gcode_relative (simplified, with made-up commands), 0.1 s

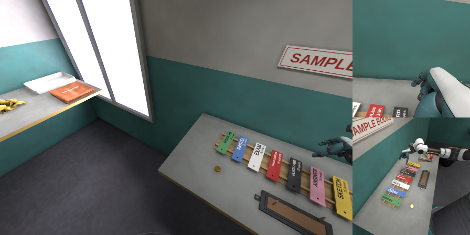R 531 -549 170, 35 34 -87, 73 -68 3, 50, tips 15 3 125, 15 91 126, 6 44 75, -10 40 66, -21 39 60. Base. Camera 79 5 662, 76 11 -64, 14 -99 -1

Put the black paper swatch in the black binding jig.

G91 G1 X-0.1 Y-1.1 Z-3.0 A-1.9 B1.3 C3.2 S50.2
